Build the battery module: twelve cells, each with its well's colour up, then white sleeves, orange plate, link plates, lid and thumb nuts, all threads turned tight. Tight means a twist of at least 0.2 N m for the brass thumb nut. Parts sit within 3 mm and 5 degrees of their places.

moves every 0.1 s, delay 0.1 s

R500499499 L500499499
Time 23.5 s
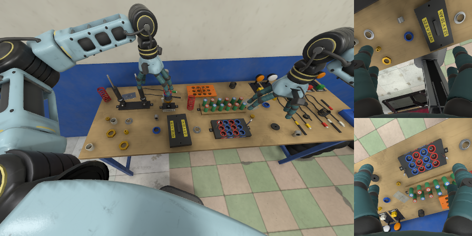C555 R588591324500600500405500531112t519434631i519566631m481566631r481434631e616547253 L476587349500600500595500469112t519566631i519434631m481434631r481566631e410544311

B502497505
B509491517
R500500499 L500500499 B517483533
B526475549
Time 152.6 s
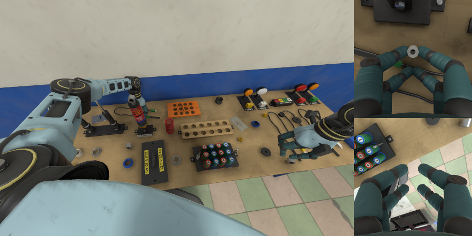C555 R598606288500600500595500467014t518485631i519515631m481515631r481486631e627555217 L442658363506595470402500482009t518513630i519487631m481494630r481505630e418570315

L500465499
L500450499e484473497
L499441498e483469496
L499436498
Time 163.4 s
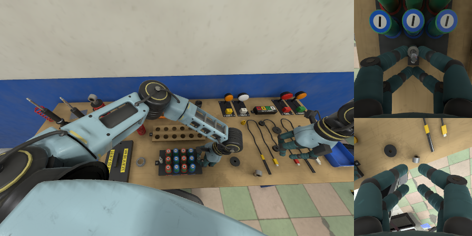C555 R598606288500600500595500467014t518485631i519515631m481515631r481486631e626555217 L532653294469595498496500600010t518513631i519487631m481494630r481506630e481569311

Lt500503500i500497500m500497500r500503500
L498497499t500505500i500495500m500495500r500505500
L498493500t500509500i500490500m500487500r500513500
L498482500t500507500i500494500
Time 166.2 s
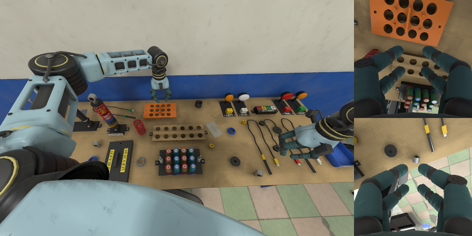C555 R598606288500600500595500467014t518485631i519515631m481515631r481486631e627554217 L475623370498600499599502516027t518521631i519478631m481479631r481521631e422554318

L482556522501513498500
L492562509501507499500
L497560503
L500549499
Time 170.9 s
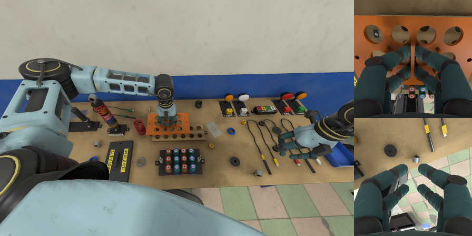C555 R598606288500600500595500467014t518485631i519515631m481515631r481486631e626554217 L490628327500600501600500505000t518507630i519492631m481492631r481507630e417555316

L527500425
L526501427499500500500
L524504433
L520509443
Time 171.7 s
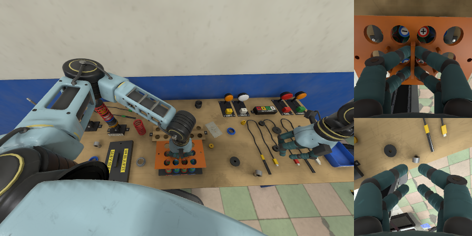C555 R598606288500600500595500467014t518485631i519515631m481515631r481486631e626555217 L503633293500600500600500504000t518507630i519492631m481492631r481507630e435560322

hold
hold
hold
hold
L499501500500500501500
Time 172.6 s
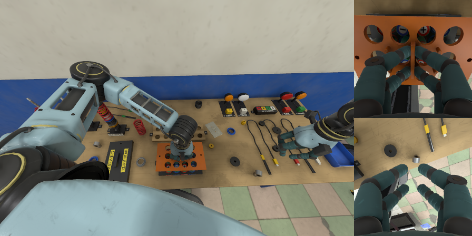C555 R598606288500600500595500467014t518485631i519515631m481515631r481486631e626555217 L504635293498600501600502504000t518507630i519492631m481492631r481507630e437561322

L499507499
L499507499
L499507499
L499507499
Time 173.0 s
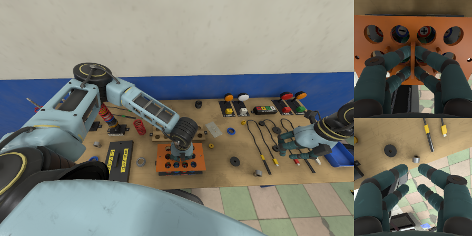C555 R598606288500600500595500467014t518485631i519515631m481515631r481486631e626555217 L504638293497600501600503504000t518507630i519492631m481492631r481507630e438562322

L499507499
L499507499
L498507499
L498507499
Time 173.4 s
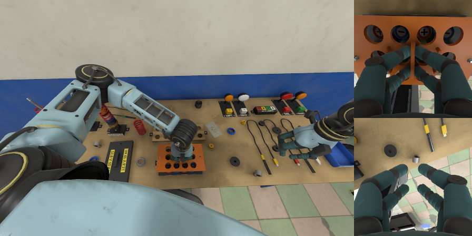C555 R598606288500600500595500467014t518485631i519515631m481515631r481486631e626555217 L504640293497600501600503504000t518507630i519492631m481492631r481507630e438563322

L499507500
L499507500i500535474r500469479
L499507500
L499507499e503501500
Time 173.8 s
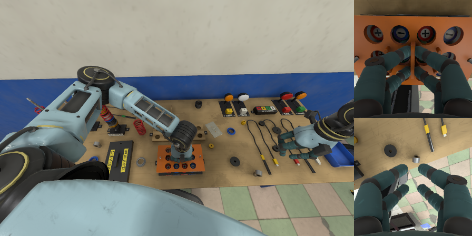C555 R598606288500600500595500467014t518485631i519515631m481515631r481486631e626555217 L504642293497600501600503504000t518507630i519492631m481492630r481507630e438564322

L499507499
L499507499
L499507499
L499507499
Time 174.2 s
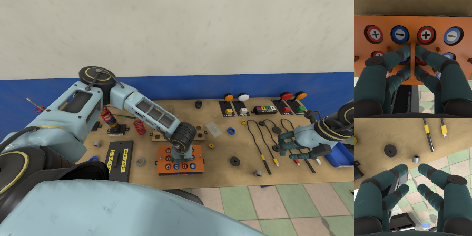C555 R598606288500600500595500467014t518485631i519515631m481515631r481486631e626555217 L504644293497600501600503504000t518507630i519492631m481492630r481507630e439565322

L499507499
hold
L499503500
hold
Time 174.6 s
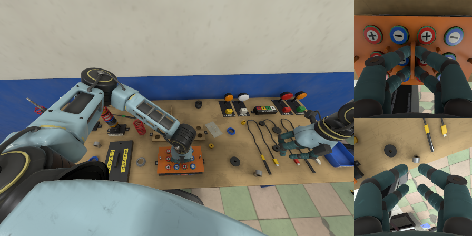C555 R598606288500600500595500467014t518485631i519515631m481515631r481486631e626555217 L504646293497600501600503504000t518507630i519492631m481492630r481507630e439566321

hold
hold
R490499511500505500500 Lt500488494i500520489m500519490r500483491
R480499524500510500500 Lt500501500i500501500m500499500r500499500
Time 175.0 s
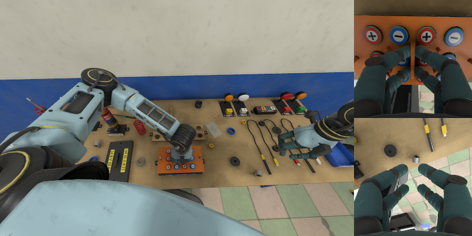C555 R598606289500600500594500467014t518485631i519515631m481515631r481486631e626555218 L504646293497600501600503504000t518507630i519492631m481492631r481507630e439566322

R468499540500516500500 L499499499t500502500i500498500m500498500r500502500
R460500550500520500500 Lt500504500i500496500m500496500r500504500
R456499556500523500500 L498498500t500506500i500494500m500495500r500506500
R453499558501524500500 L498494500t500506500i500494499m500494500r500507500
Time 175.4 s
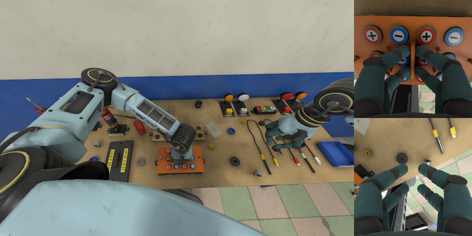C555 R587606302500600499586500450014t518485631i519515631m481515631r481486631e624555235 L504646293497600501600503504008t518512630i519488631m481488631r481511631e439566321

R453499558501524499500 L499482499m500496500r500505500
R452499558501524499500e466498567 L499468499i500498500m500498500r500502500
R452500558501524499500e461497564 L499451499500500499500
R453503559501524500500e456498560 L499439499
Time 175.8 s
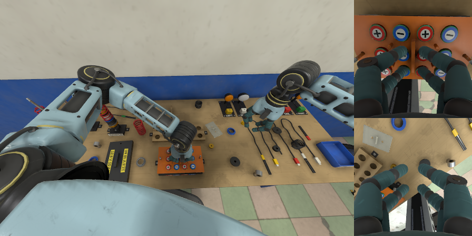C555 R573607320500600499571499430014t518485631i519515631m481515631r481485631e614555255 L504639293498600501600502504016t518516630i519484631m481484631r481516631e438562322

R454512557502524500500 L497432501
R457522553502523500500 L495429503
R464538544502519500500 L488432511499500500500
R472551534502515500500 L481438519t500500501
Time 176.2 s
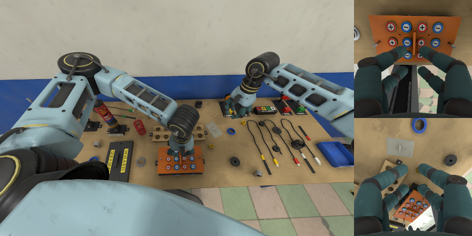C555 R560612336500600499552499415014t518485631i519515631m481515631r481485631e600557271 L503618294499600501600501505016t518516630i519484631m481484631r481516631e433552321

R482563522501510500500 L470455531
R490569513 L460472540500500500500
R496573505 L452487546
R499574501 L447495547500500500500
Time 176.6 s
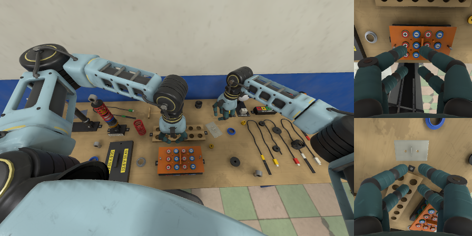C555 R556632342499600499545499411014t518485631i519515631m481515631r481485631e592566276 L492607305499600500600501505016t518516631i519484631m481484631r481516631e417548316

R500569499 L444498547
R501561498 L442499546500500500500
R501549498 L441500545
R501536498 L442500543
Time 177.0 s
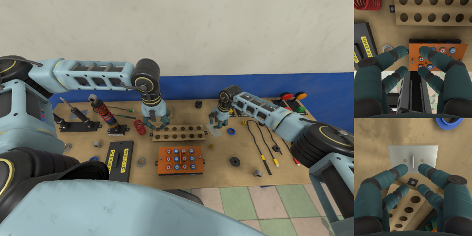C555 R556651342499600499545499411014t518485631i519515631m481515631r481485631e587575276 L476606319500600500600500505016t518516631i519484631m481484631r481516631e400551305

R501522498 L446500539
L452500535
L463500527
L473500520
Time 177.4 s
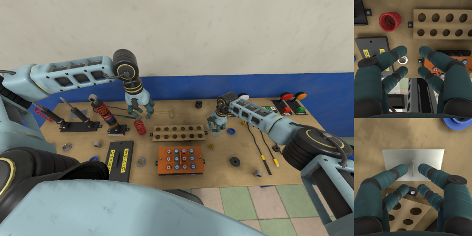C555 R556657342499600499545500411014t518485631i519515631m481515631r481485631e585577276 L461606330500600499600500505016t518516631i519484631m481484631r481516631e392553296

L484500512
hold
hold
L499499499500500500500
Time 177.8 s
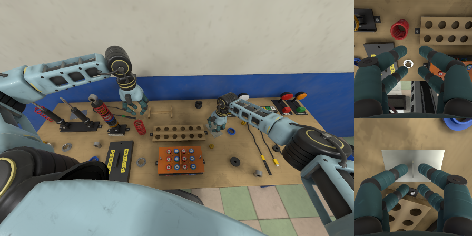C555 R556657342500600500545500411014t518485631i519515631m481515631r481485631e585577276 L456607334500600500600500505016t518516631i519484631m481484631r481516631e391553294

hold
hold
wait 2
R501499498 L502499499
R502499498
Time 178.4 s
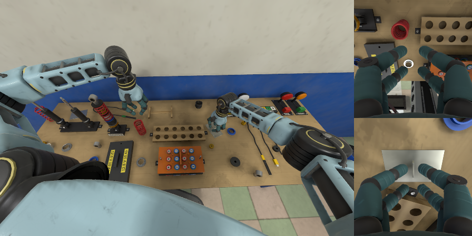C555 R556657342500600500545500411014t518485631i519515631m481515631r481485631e585577276 L456606334500600500600500505016t518516631i519484631m481484631r481516631e391553294

hold
hold
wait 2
R498505498501501499500
R497511498
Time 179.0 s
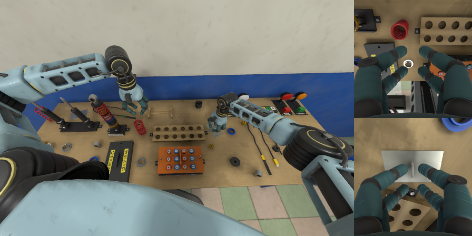C555 R556657342500600500545500411014t518485631i519515631m481515631r481485631e586577276 L456606334500600500600500505016t518516631i519484631m481484631r481516631e391553294

R497516498501502499500
R498516498501501500500
hold
R500506498
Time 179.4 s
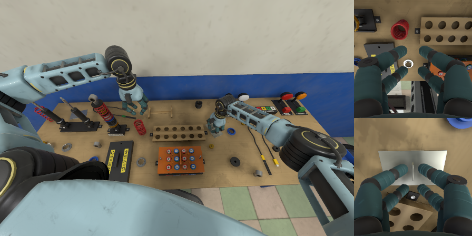C555 R555661342500600500543500410014t518485631i519515631m481515631r481485631e584579276 L456606334500600500600500505016t518516631i519484631m481484631r481516631e391553294

L501499498
hold
hold
hold
